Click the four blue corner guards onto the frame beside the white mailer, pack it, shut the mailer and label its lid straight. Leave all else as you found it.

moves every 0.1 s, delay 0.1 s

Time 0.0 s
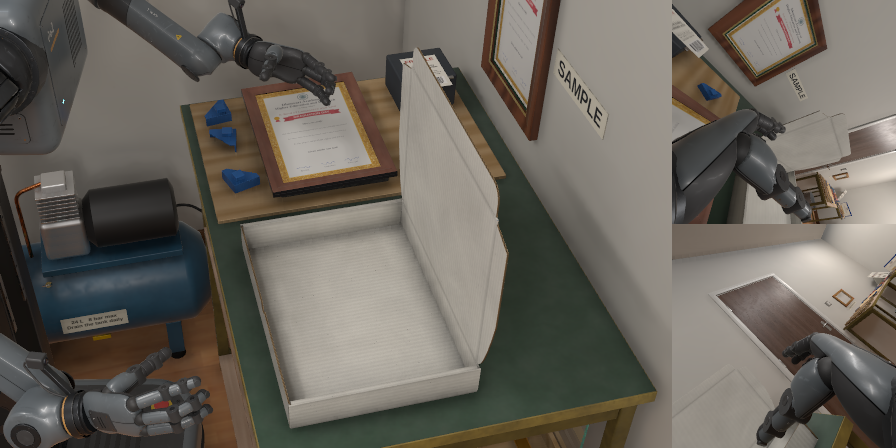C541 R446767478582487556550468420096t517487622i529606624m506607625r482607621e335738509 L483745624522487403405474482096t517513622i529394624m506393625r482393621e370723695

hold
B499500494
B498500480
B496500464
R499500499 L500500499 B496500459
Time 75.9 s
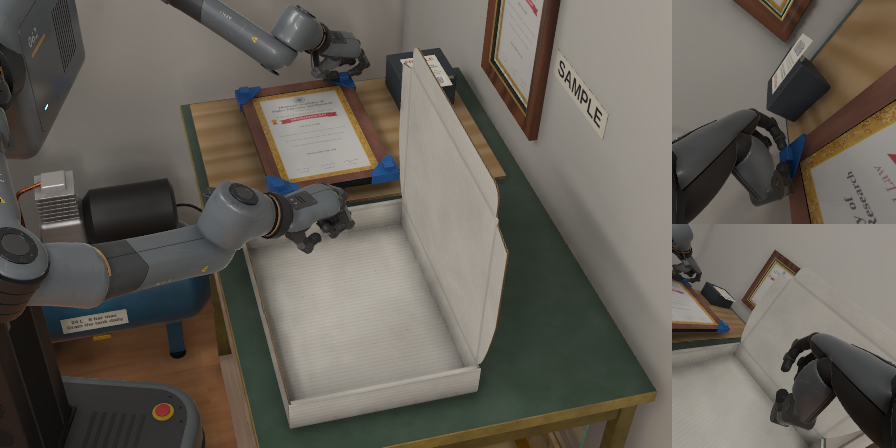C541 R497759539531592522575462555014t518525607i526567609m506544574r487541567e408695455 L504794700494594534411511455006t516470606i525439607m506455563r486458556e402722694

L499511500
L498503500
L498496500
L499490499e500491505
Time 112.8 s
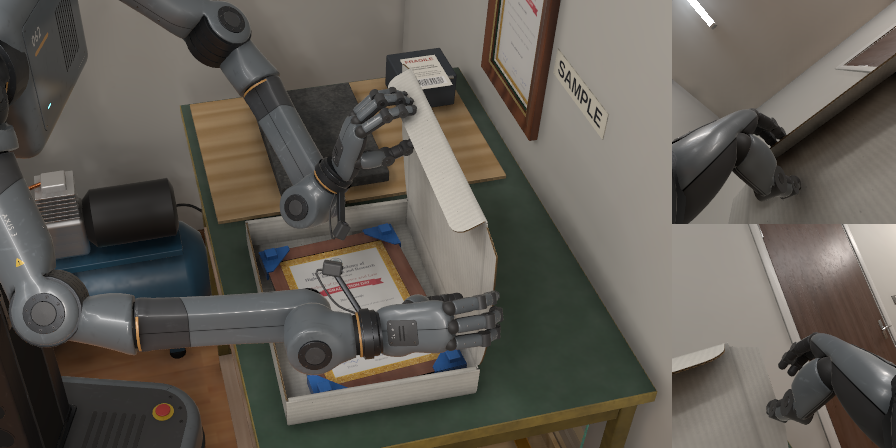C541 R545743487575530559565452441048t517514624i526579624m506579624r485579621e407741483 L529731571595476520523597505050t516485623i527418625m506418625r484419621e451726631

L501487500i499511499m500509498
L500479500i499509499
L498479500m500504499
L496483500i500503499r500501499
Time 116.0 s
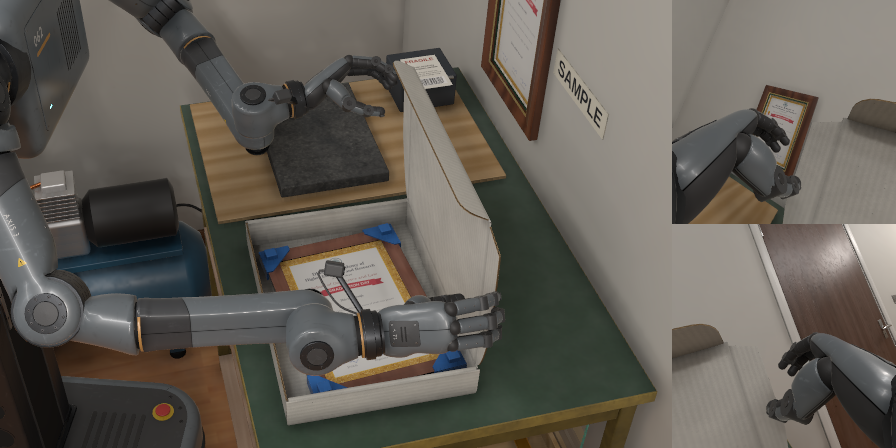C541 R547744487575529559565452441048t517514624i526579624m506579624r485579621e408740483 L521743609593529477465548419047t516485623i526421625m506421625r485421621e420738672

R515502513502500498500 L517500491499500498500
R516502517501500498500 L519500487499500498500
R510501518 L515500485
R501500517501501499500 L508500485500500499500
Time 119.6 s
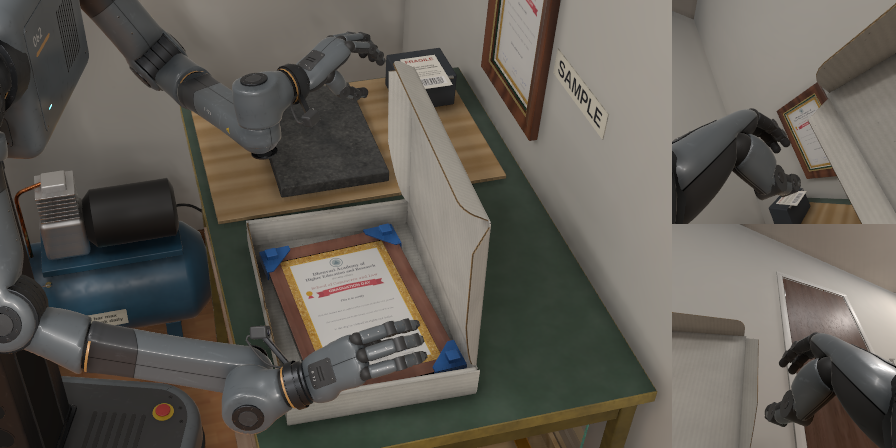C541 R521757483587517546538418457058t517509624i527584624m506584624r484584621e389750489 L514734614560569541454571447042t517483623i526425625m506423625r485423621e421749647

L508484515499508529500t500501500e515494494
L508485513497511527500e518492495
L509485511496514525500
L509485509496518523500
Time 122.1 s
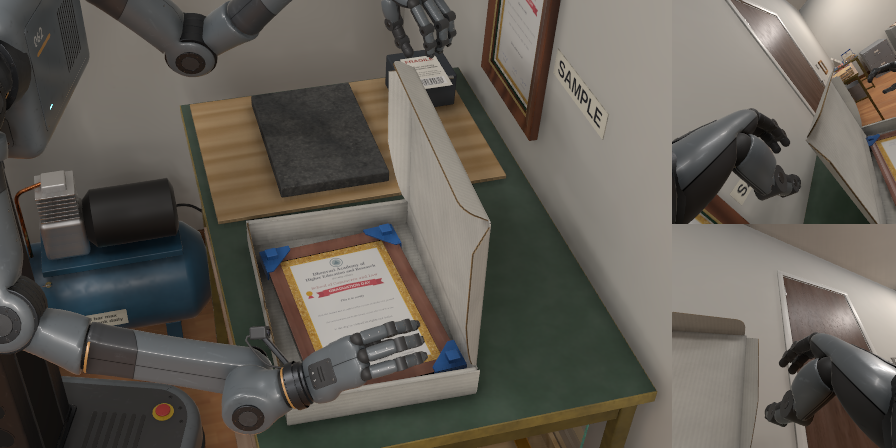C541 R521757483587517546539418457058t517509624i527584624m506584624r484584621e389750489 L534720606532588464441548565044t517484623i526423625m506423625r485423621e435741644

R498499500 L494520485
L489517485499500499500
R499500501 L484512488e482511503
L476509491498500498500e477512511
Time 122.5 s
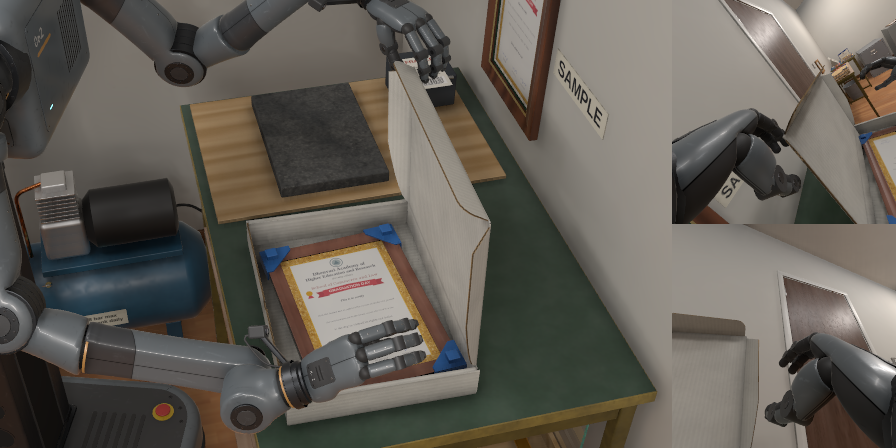C541 R521757483587517546539418457058t517509624i527584624m506584624r484584621e389750489 L531727599532588464441548565044t517484623i526423625m506423625r485423621e429746643

R499500502 L470509494497500498500e470515508
R499499503 L467510495497500498500e467516501
R499499504 L467511495497501497500e464515499
R498500506 L469513495496501496500e461512509
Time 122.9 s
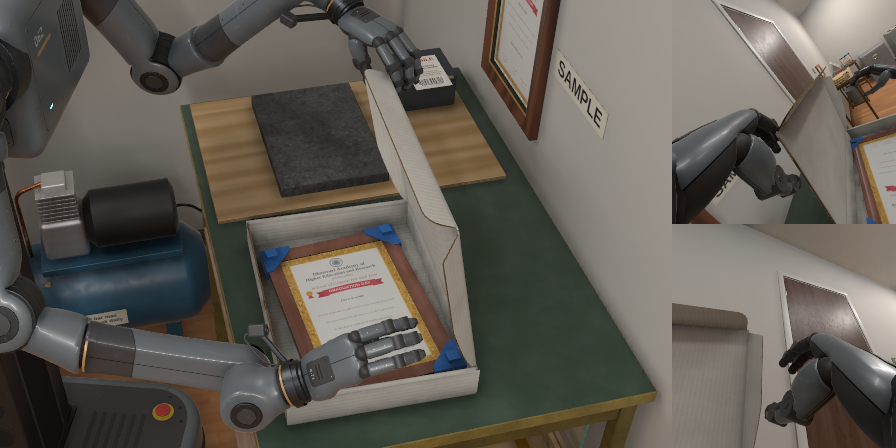C541 R521757484587517546539418457058t517509624i527584624m506584624r484584621e388750489 L518731596535585461443553563045t517484623i526422625m506423625r485423621e414753644

R497501509 L470516495495500496500i500502500e458510512
R495501511499499500500 L471518495495500496500
R494502510499499501500 L473518495495501496500i500503500
R491505508498498502500 L478516493495501496500e466503504
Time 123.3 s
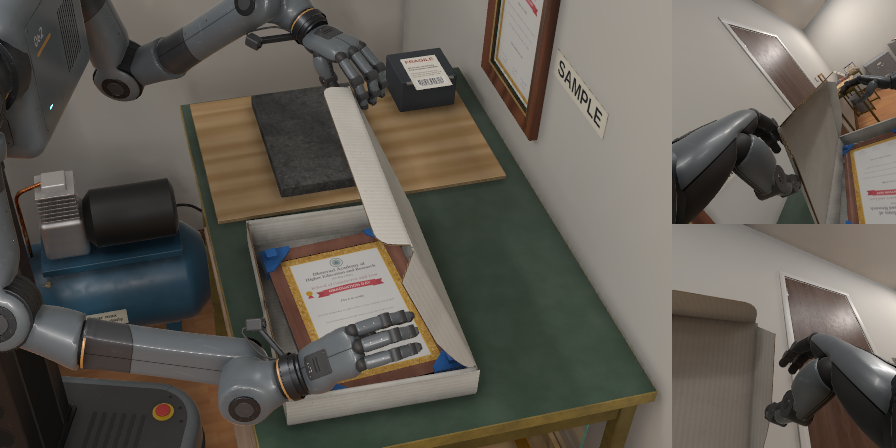C541 R519757488587518547539418458058t517509624i527584624m506584624r484584621e386751491 L505738594541579455447561559045t517484623i526421625m506423625r485423621e396757646

R488507506497496502500 L483515491496500496500i500504500e472499511
R487508507496496502500 L487515490496500496500
R487508507496496502500 L488516490496501496500
R487508507496495502500i500502500 L488516489496501497500t501499500
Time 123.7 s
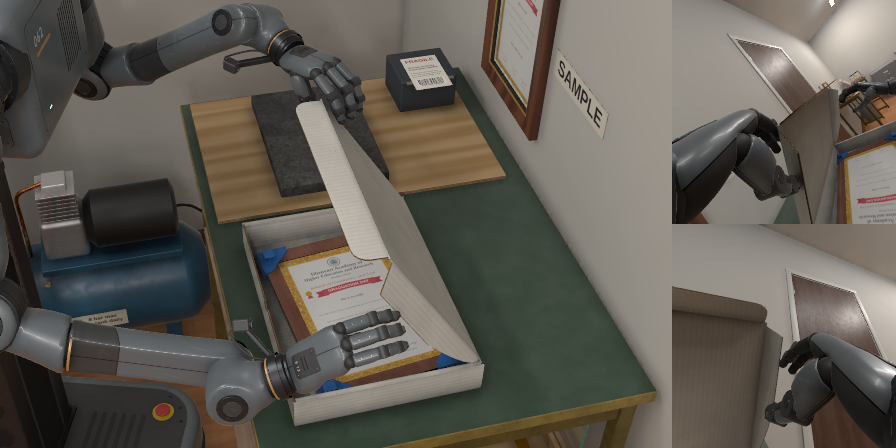C541 R514761490584523549544418463057t517509624i527582624m506584624r484584621e380750488 L498743591546573450451568554045t516485623i526423625m506423625r485423621e384756649

R486507506496495502500 L488516489496501497500
R489506506497496502500i500504501 L490514490497501497500t502498500
R492504504498497501500 L494511493498501498500
R496501503498498500500i500504500 L498507495
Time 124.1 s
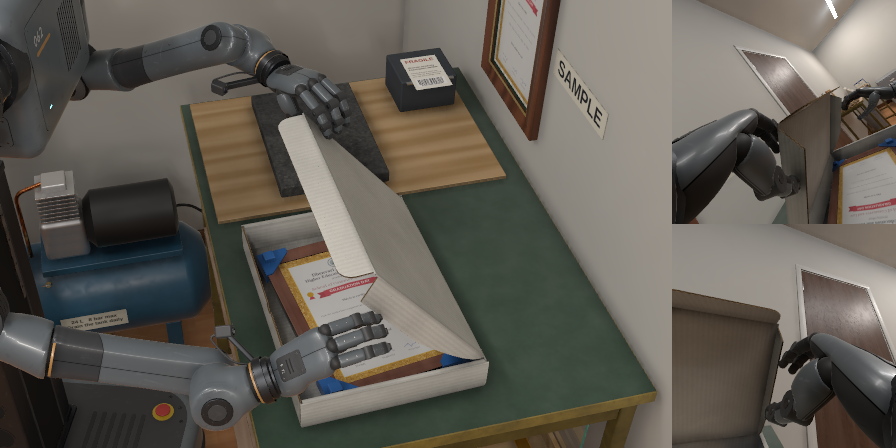C541 R508765492580528553549418469057t517509624i527583625m506584624r484584621e377749485 L493748587550568446455574550044t516484623i526424625m506423625r485423621e377756648

Ri500503500 L500505497
hold
Ri500504500 Lt502498501i500501500
R501499502 L500504498
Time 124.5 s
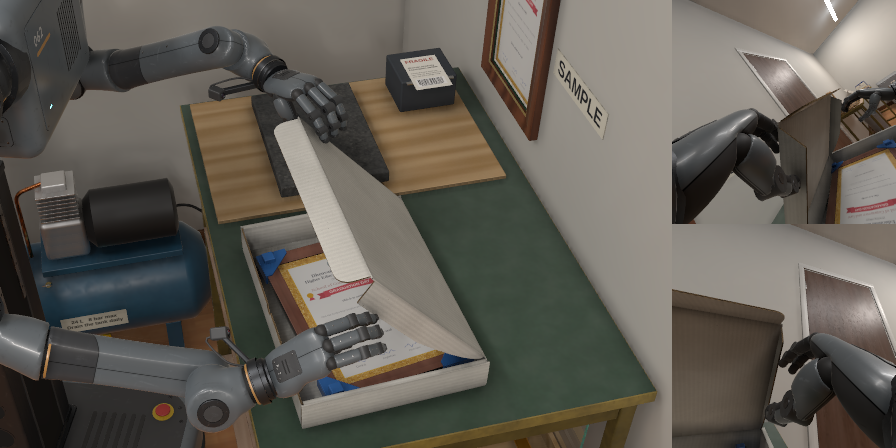C541 R507765493580529553550418471057t517509624i527583625m506584624r484584621e376748485 L493748587550567445455574550044t517484623i526423625m506423625r485423621e377756648

R500501501499498500500 L497506497501499501500
R499504499497496501500 L493509495
R498506498496495501500 L490512493502499502500e490498501
R498508497495494501500i500503499 L487513493503498503500e488497505
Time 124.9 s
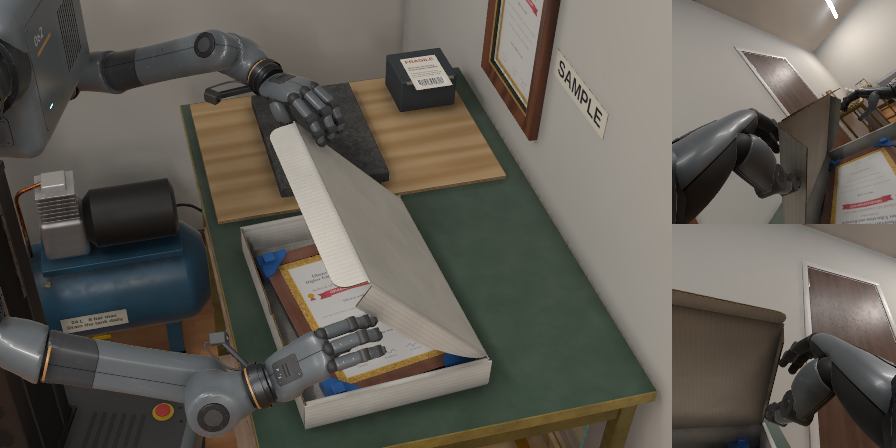C541 R506768492577532555552418475058t517509624i527584625m506584624r484584621e377747482 L490751586550569447453573550043t516483624i526423625m506423625r485423621e374755648

R498509497495493502500 L486514494502498503500t502500500e486497500
R497509497495493503500 L486515494502498502500
R497509497495494502500 L486514494503498502500i500502499
R497509497495494502500 L487513494503498503500t502500499e486497496
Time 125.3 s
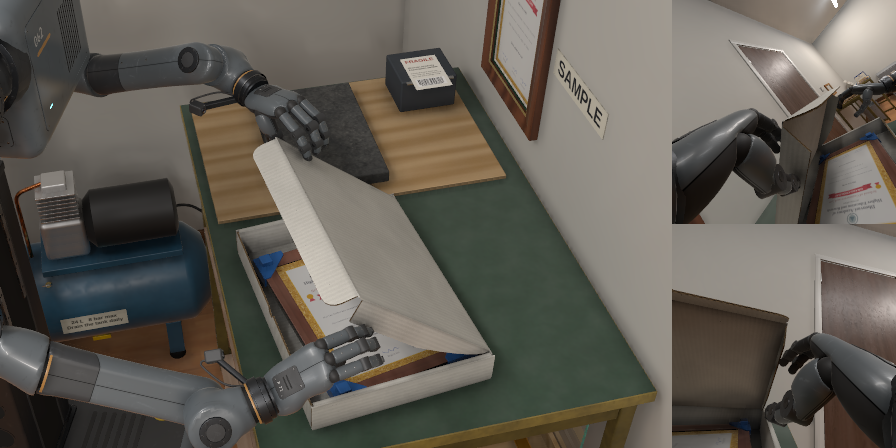C541 R505773490570539560557419486058t517509624i527585624m506584624r484584621e380743476 L484756584550572451449569551044t516483624i526423625m506423625r485423621e366754646

R498508497495495502500i500501500 L489512495502499503500t503500499e490497501
R498506497496496501500i500500501 L491511496502499502500i500502500e492497501
R499503494498497501500 L493509497t502499500
R501501489i500500501 L495507498501500502500
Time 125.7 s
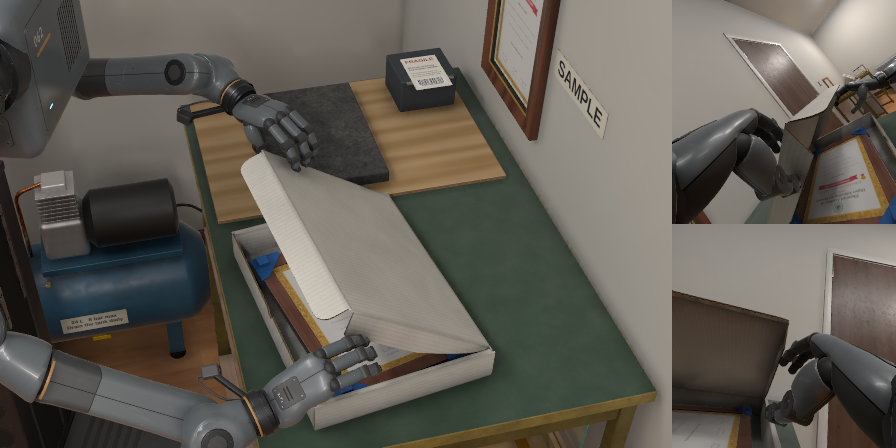C541 R504776488565544562560420493058t517509624i527585625m506584624r484584621e382740473 L480760582549574454446567551044t518484623i526422624m506423625r485423621e362753646

R502499480 L496508499502500502500t500499500
R502499474 L496509499t499500500i500503500
R502495473i500499500 L495511500502501502500t498500500
R503490476 L493514501503501503500i500504500
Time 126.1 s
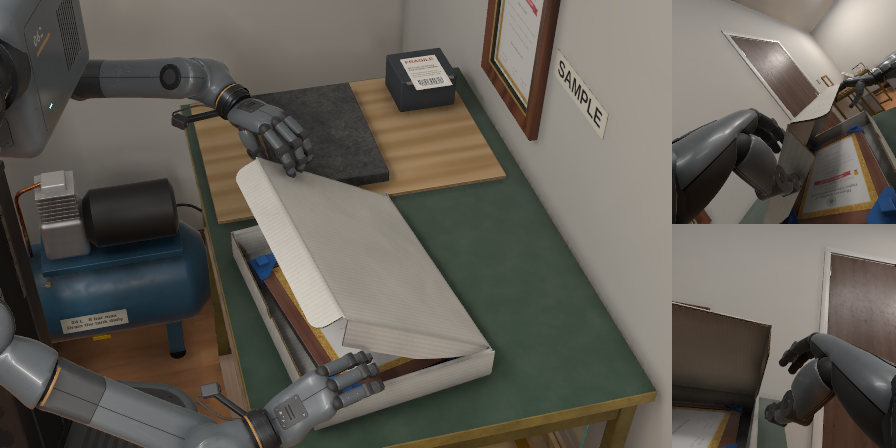C541 R505775478565544562560420494058t517509624i527585625m506584624r484584621e387737470 L478763582547576455445565552044t518483623i526421624m506423625r485423621e360752646

R503481482 L491519502503500503500
R503474486 L489523504503500503500i499506500
R502476490 L489524504503500503500
R501482494 L491522503503500502500i499507500
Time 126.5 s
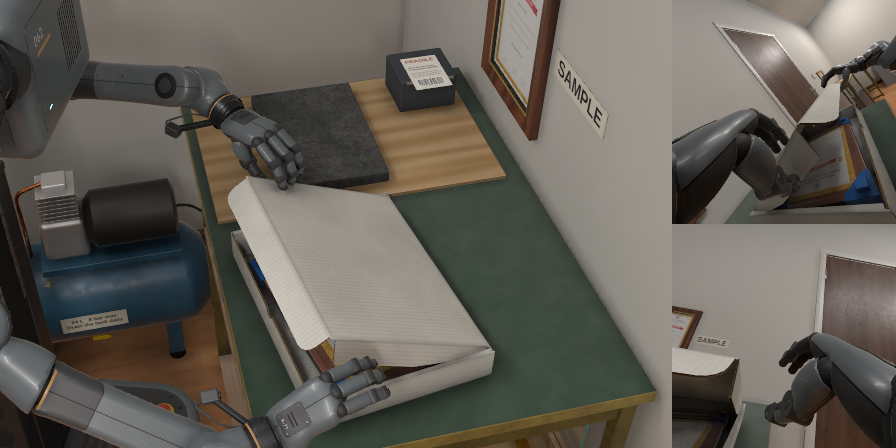C541 R506766471565544562560420494058t517509624i527585625m506584624r484584621e386732466 L473771583544579458442561554044t517483623i526422625m506423625r485423621e357750647

R501491497 L493519502502501502500
R501497499 L494515502502501502500
L497509501
hold
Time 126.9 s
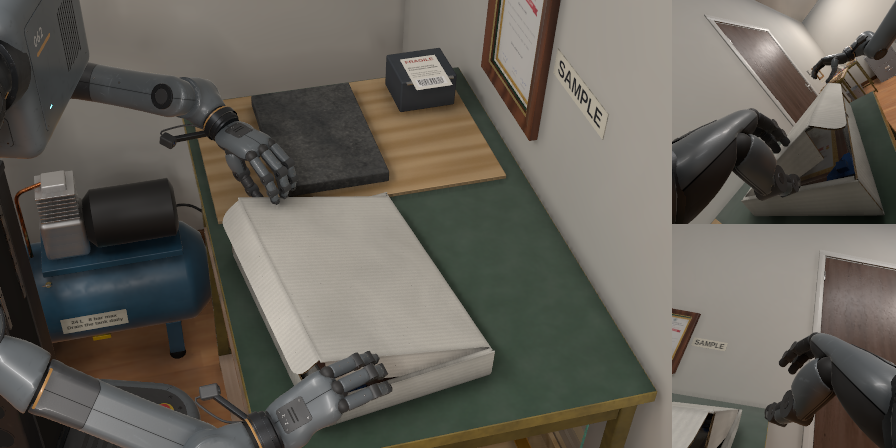C541 R506763470565544562560420494058t517509624i527585625m506584624r484584621e386731465 L471777583542581459441559556043t517483623i526423625m506423625r485423621e355749649

hold
hold
R496498507498500501500t500494500i501505499m500506500r499506500 L500497502i499506499
R491495516495499503500 L499492503
R484492527492499505500m500505500 L499482505e497499496
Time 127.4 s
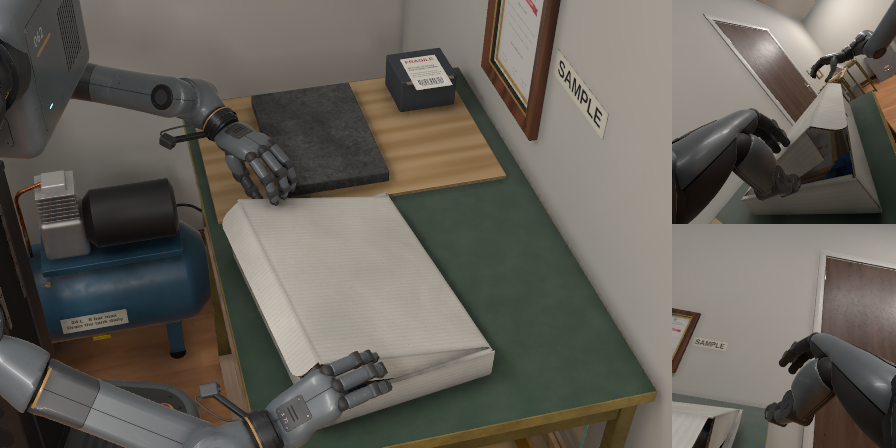C541 R505763473564546561561421496063t517507624i527587625m506587624r484587621e382730464 L471776584542581460441558556042t517483623i526427625m506423625r485423621e355749649

R477491537490498507500 L500473507i500497500
R474493542488497508500 L502467508i500495500
R473496545487497507500 L506466508500500501500t500498500i500502500m500503500r500503500
R474499547487497506500 L515474504500500504500t500495500m500505500r500505500
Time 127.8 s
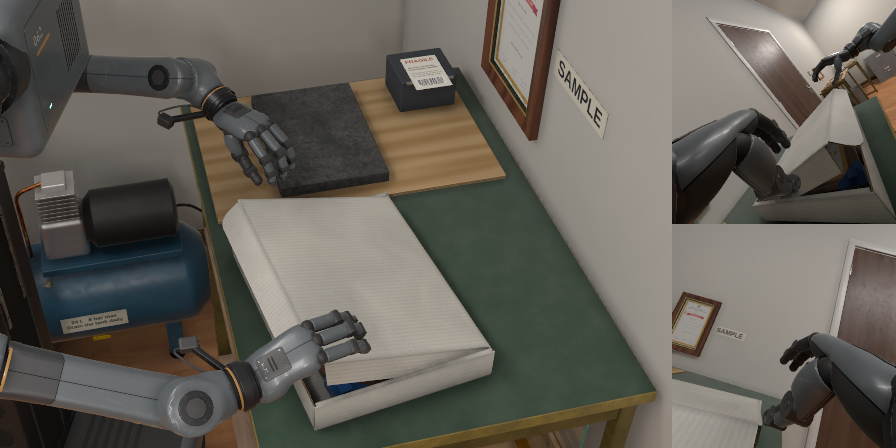C541 R495760489557562554569428511069t517504624i527590624m506590624r484590621e368724461 L471764587542581460441558556042t517483623i526425624m506423625r485423621e356749648

R474502548487497506500 L525485499500500507500m500505500
R474506546487497505500 L536498492501501509500t500496500m500504500r500505500e554517502
R474509546487497504500 L545508487502502511500t500499500m500501500e565514503
R475512546488497504500 L548513486504501511500t500494499i500504499m500502499e566509494
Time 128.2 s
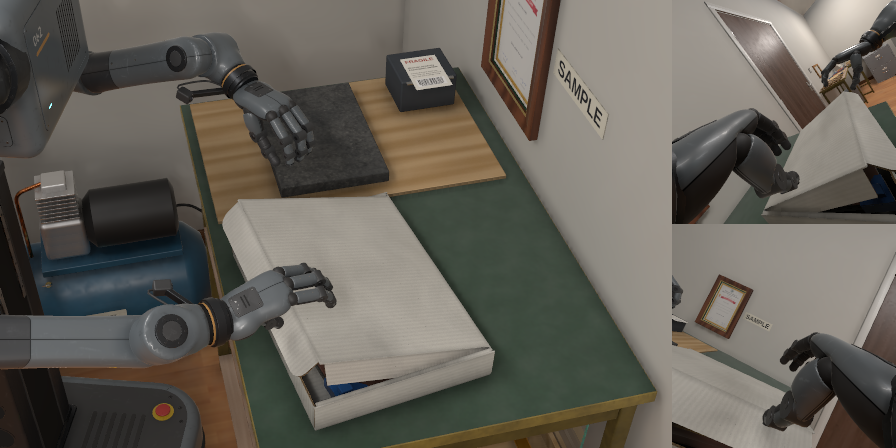C541 R483762509549576542574438527070t517504624i527590624m506590624r484590621e360721460 L483760585532586460436550558032t517478623i526430624m506429625r485429621e378756648

R475515545489497503500 L548514485505500510500t500501500i500499500m500501500e563504490
R475517541490498502500 L547514483507500509500t500494499i500503499m500503499e564496497
R477517537491499501500 L546513483509499508500t500501501i500498501m500500501e561491495
R483515529493499501500 L546514484511497505500t500495500i500502500m500501500
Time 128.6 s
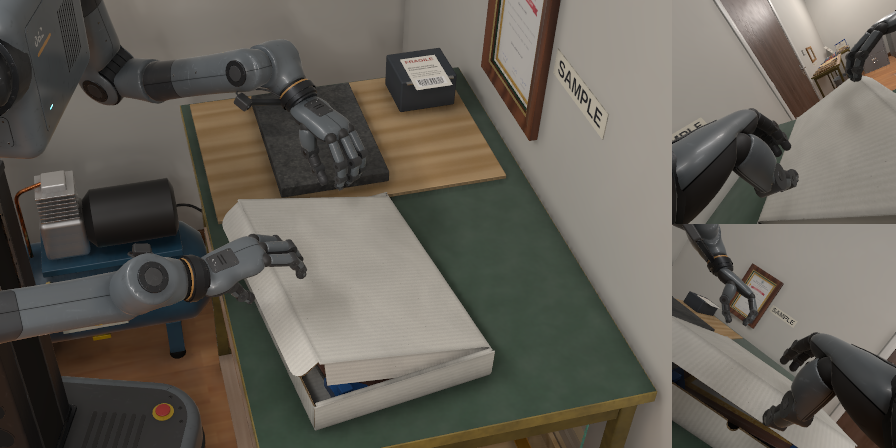C541 R471769528545584529575446539070t517504624i527590624m506590624r484590621e356725464 L504766579517593468430534562027t517475623i525432624m506431624r485430621e406755645

R489510519496499501500 L546515483512497503500t500502501i500498501m500499501e552485485
R495505508498499501500 L546515482513495501500e550480487
L545515482514493499500e546477485
L543514482514492496500e541476482
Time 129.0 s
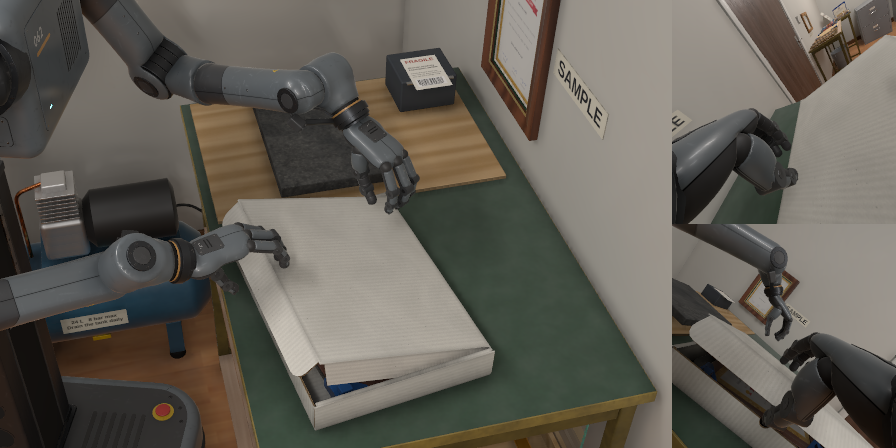C541 R467773534544586524575450543070t517504624i527590624m506590624r484590621e356727466 L524773572513598487424518562029t517476624i526430625m506430625r485430621e429746638

R500500500 L541514483514492494500e538474481
L538514484513491492500e533473479
L536514486511490491500e528473475
L530516488509491490500e520478472
